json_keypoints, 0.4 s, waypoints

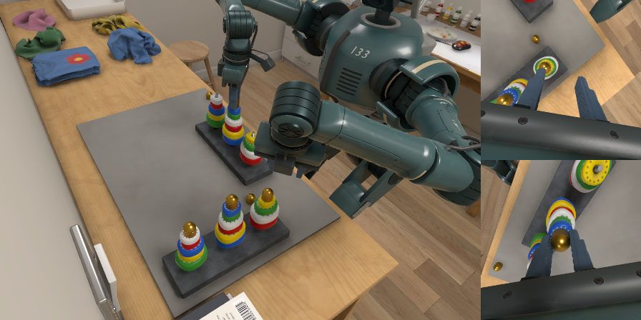R 417 -32 191, 0 0 -100, 56 83 0, 25. L 441 298 256, -26 -31 -91, -77 64 0, 43. Base. Camera 716 672 700, -31 -65 -69, -93 37 6
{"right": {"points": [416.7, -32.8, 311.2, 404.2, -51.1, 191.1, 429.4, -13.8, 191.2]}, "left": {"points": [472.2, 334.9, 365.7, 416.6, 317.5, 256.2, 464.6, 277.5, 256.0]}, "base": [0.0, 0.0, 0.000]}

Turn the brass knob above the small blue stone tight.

{"right": {"points": [416.9, -31.6, 310.1, 406.6, -31.9, 190.1, 426.6, -30.6, 190.1]}, "left": {"points": [472.5, 335.1, 365.8, 416.8, 317.6, 256.4, 464.9, 277.6, 256.2]}, "base": [0.1, 0.2, 0.000]}
